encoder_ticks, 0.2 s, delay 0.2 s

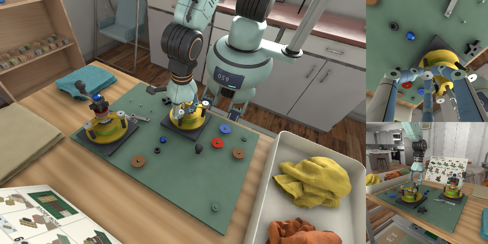R joints 6 32 107 0 40 165, 433 -51 117, -12 0 -99, -98 -15 12, 18, tips 0 -16 143, 16 8 144, -13 11 145. Torso joints 281. Base. Camera 821 136 553, -60 -27 -75, -49 87 8
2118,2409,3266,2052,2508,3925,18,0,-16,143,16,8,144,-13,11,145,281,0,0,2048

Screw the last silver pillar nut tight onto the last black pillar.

2116,2433,3215,2045,2589,3951,21,0,-18,143,16,9,145,-15,11,145,281,0,0,2048
